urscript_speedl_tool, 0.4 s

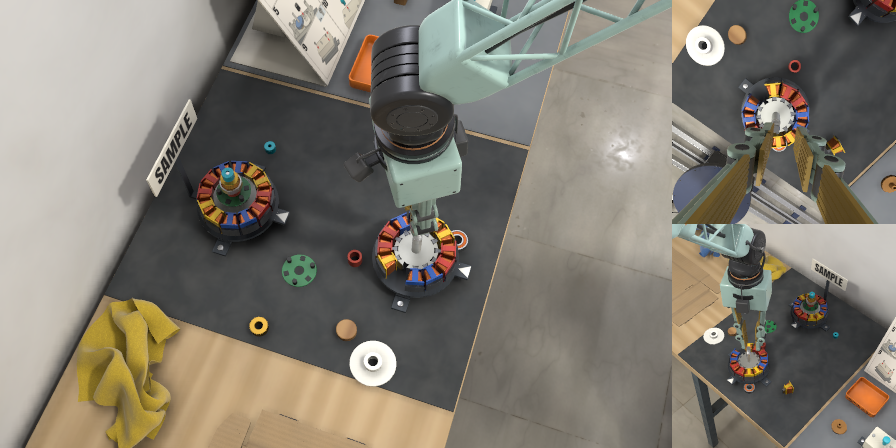R 71 975 509, 7 99 8, -22 -6 97, 30. Camera 1131, -4 89 45, 100 5 0

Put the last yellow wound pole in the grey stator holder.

speedl(in_tool([-0.097, 0.212, 0.107, -0.19, -0.47, -1.24]), a=5)
rq_move(212)
